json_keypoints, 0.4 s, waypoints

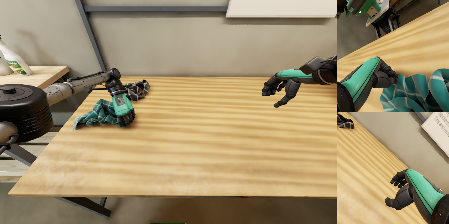R 502 -370 1017, 8 1 -100, 99 8 8, 45, tips 15 17 124, 21 77 125, 4 77 125, -13 77 122, -28 80 109. L 547 212 835, 0 0 -100, 88 48 0, 0, tips 16 -42 125, 21 -51 126, 4 -50 126, -13 -47 122, -27 -49 110. Base. Head 0 35. Camera 151 -1 1281, 73 0 -68, 0 -100 0
{"right": {"points": [492.9, -371.1, 1136.3, 469.8, -372.7, 1014.2, 534.6, -367.3, 1019.2], "thumb": [14.7, 16.8, 124.2], "index": [21.1, 76.9, 125.3], "middle": [3.7, 77.1, 125.3], "ring": [-12.8, 77.5, 121.8], "little": [-28.0, 79.7, 109.4]}, "left": {"points": [547.2, 211.8, 955.4, 556.2, 216.5, 835.4, 538.6, 206.8, 835.4], "thumb": [16.1, -41.5, 125.4], "index": [21.0, -50.7, 125.7], "middle": [4.0, -49.5, 126.1], "ring": [-12.5, -46.9, 121.7], "little": [-27.4, -48.5, 109.6]}, "base": [0.0, 0.0, 0.000], "head": [-0.001, 0.609]}

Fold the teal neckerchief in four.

{"right": {"points": [493.7, -370.8, 1136.2, 470.5, -372.4, 1014.0, 535.3, -367.0, 1019.0], "thumb": [14.8, 16.6, 124.2], "index": [21.1, 77.3, 125.2], "middle": [3.7, 77.2, 125.3], "ring": [-12.8, 77.7, 121.8], "little": [-27.9, 79.9, 109.4]}, "left": {"points": [546.9, 212.6, 953.8, 555.3, 217.4, 833.8, 537.7, 207.8, 833.8], "thumb": [18.0, -66.1, 114.7], "index": [20.0, -38.6, 120.6], "middle": [4.7, -42.4, 122.7], "ring": [-12.5, -47.5, 121.7]}}
